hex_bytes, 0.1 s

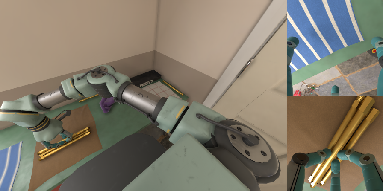R -389 491 181, 0 100 0, 57 0 -82, 14, tips 0 -17 146, 11 8 144, -11 8 144. L -547 472 -72, 0 100 0, 82 0 57, 142, tips 0 82 147, 71 -41 147, -71 -41 147. Base. Head -35 45. Camera 1263, 0 71 71, 100 0 0

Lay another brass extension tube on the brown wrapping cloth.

80980378D7FF8027F2FFE80080080081B80A8097F280C80B800800800800800800000800800800800800800800800800800800800800800
